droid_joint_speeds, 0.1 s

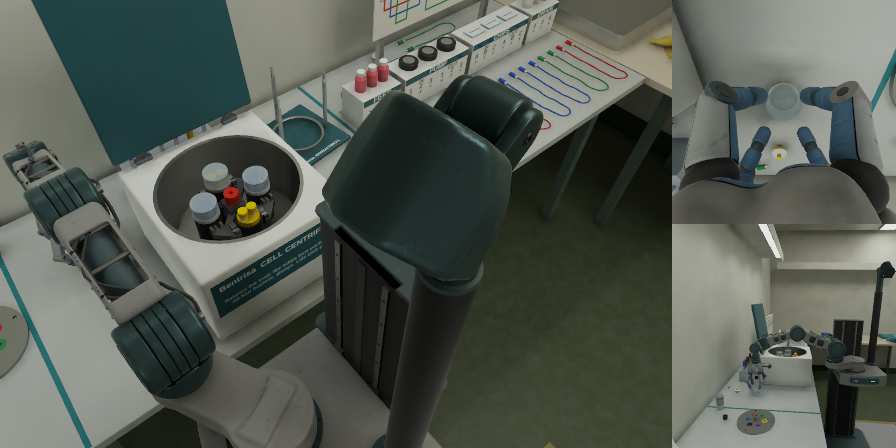R joints 64 23 62 56 0 63 -42, 160 -666 73, 0 0 -100, 71 -70 0, 65, tips 0 -42 157, 41 0 157, 0 42 157, -41 0 157. Torso joints 592. Base. Camera 160 301 1053, -39 -50 -77, -78 62 -1

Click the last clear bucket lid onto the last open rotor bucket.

[0.01, 0.00, 0.11, 0.00, 0.00, -0.11, 0.00, 0.51, 0.000, -0.040, 0.000, 0.038, 0.000, 0.000, 0.000, 0.039, 0.000, -0.038, 0.000, 0.000, 0.000, 0.000, 0.000, 0.00]
